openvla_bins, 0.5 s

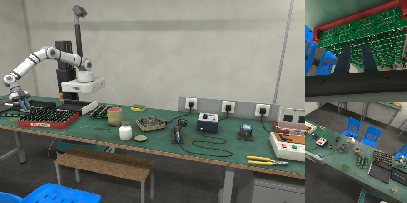R -843 46 1470, 56 83 -4, 43 -25 87, 20. Base. Camera 569, 0 -95 -30

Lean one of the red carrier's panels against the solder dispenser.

132 125 137 160 183 163 46 128 128 128
